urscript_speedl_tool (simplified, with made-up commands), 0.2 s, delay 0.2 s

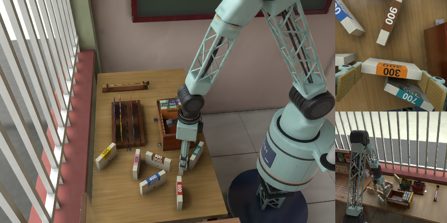R 102 1064 837, 0 100 0, 16 0 99, 120. Base. Camera 1156, 2 69 72, 100 -2 0

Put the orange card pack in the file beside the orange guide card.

speedl(in_tool([0.012, 0.042, -0.222, 0.02, 0.00, 0.15]), a=5)
rq_move(85)
set_base([0.000, 0.000, 0.00])
